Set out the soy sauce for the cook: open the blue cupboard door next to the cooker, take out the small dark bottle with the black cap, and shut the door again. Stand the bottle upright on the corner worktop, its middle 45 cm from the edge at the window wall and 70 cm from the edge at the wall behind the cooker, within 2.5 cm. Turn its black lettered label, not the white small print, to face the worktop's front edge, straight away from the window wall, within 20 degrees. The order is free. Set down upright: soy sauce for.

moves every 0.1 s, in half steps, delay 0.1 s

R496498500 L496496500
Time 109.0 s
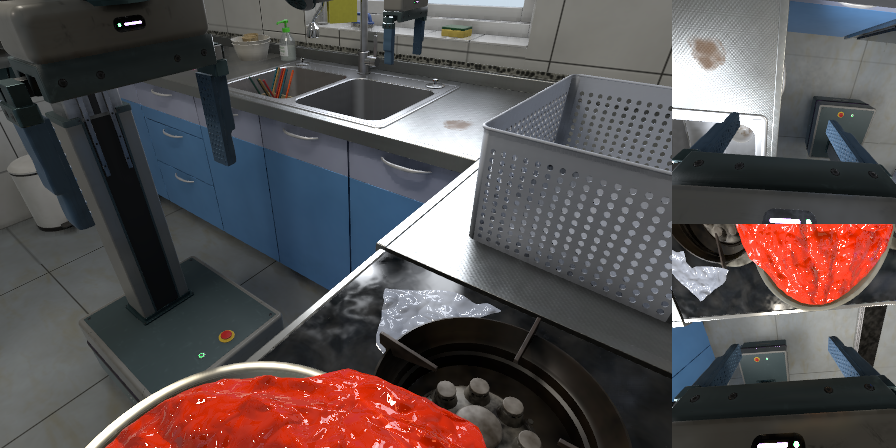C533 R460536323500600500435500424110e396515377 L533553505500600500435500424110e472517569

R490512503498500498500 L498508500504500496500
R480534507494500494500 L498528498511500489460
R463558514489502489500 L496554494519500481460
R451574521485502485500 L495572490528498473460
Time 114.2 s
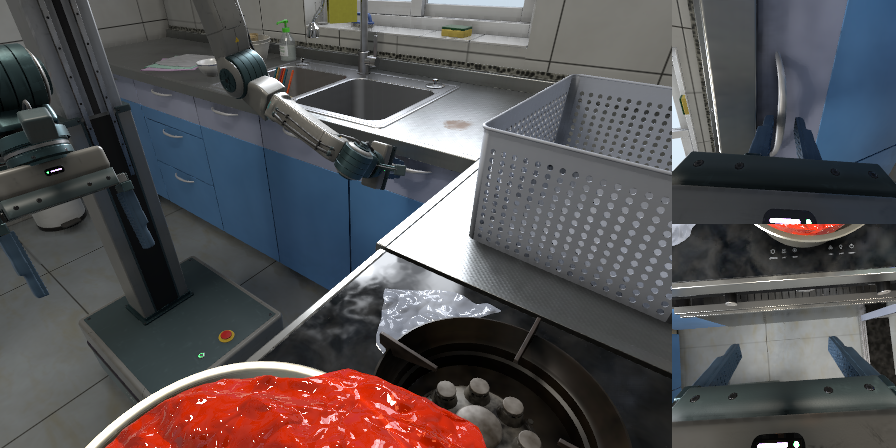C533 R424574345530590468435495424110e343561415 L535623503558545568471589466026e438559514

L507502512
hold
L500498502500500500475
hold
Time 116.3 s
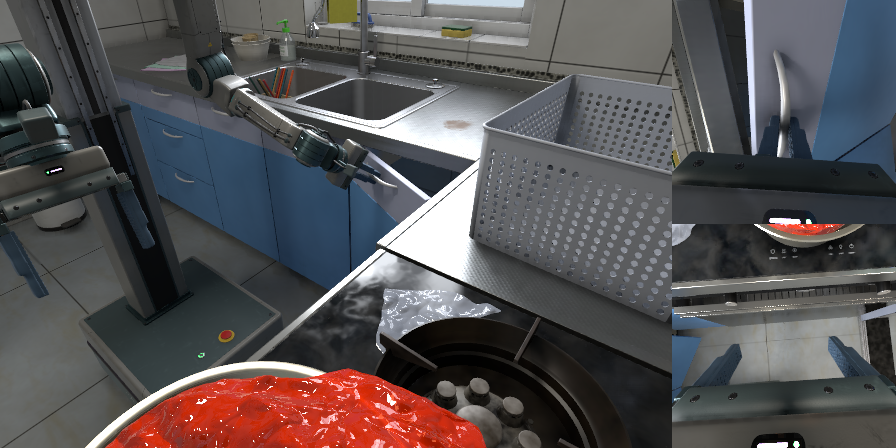C533 R423574345530590468435495424110e343561415 L516624493573558536445581480011e410562528

L402500493499548516500
L402500501501546516500
L403500507501546516500
L405500515503546516500
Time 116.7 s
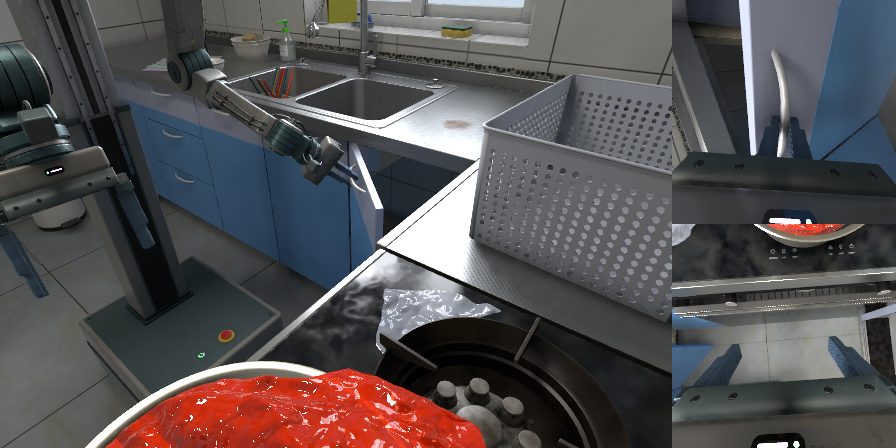C533 R423574345530590468435495424110e343561415 L500624491574566514434575499011e392558540

L407500521503546516500
L406500529505546516500
L410500535507546516500
L412500541509546517500
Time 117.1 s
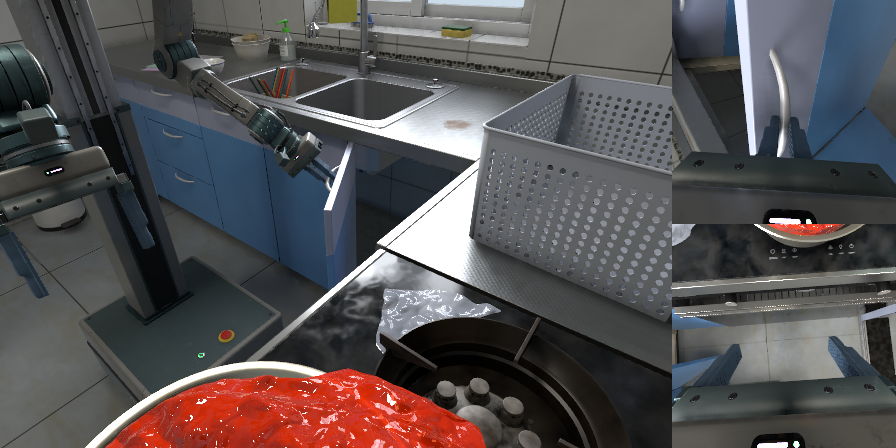C533 R423574345530590468435495424110e343561415 L488624493570571499430570517011e384554549

L417500546509544515500
L425500548509542513500
L435500547507538510500
L445498545508532508500
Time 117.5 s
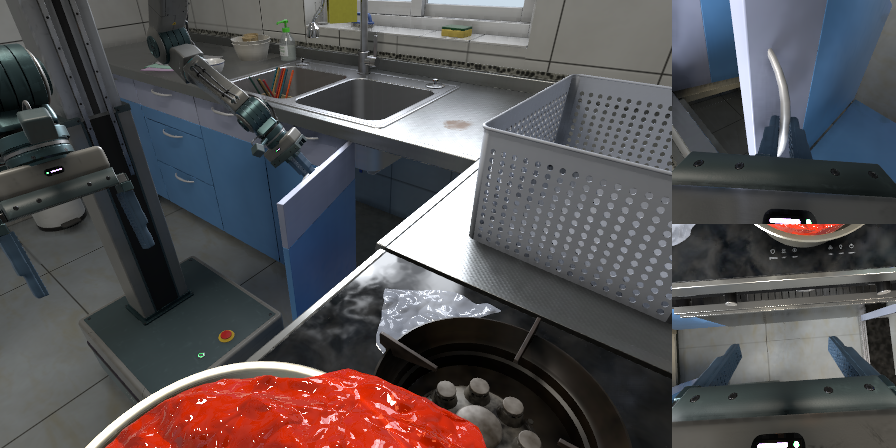C533 R423574345530590468435495424110e343561415 L474625500562577485433562541011e377545565

L458498538506524508500
L466498532506518506511
hold
L487498513
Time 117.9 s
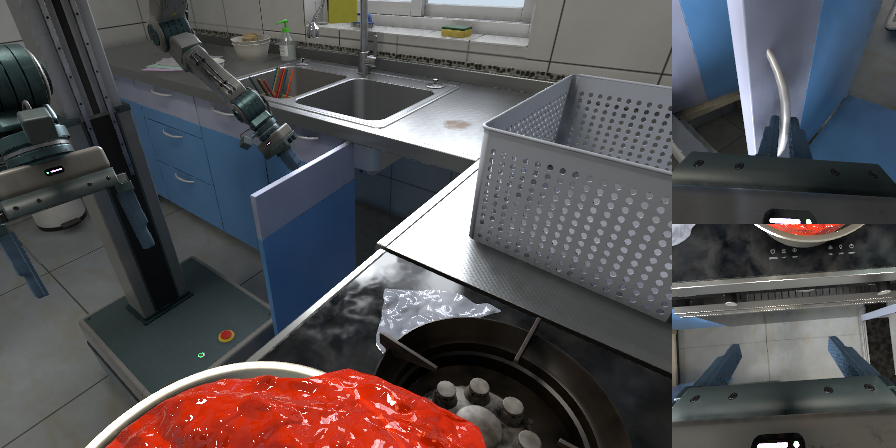C533 R423574345530590468435495424110e343561415 L468625505557579479438558552011e377541571

hold
hold
hold
hold
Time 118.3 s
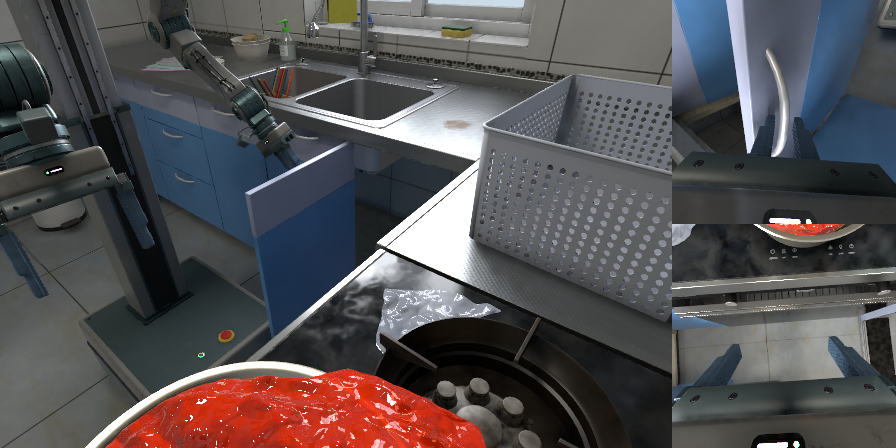C533 R423574345530590468435495424110e343561415 L466625506556580479438557554022e376540573

L498498500500500500500
hold
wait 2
L486474505
L476448507498500498500
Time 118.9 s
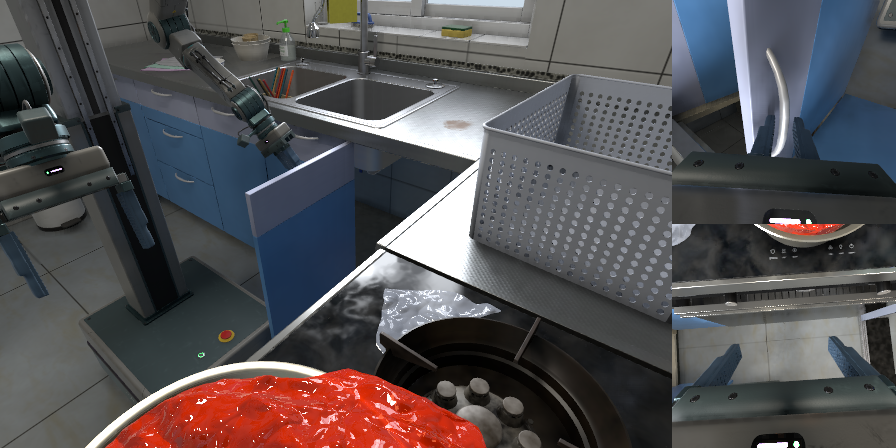C533 R423574345530590468435495424110e343561415 L466625506556580479438557554022e376540573

L486418493496498492500
L512398471491496485500
L547394445487494477500
L576400424485494473503
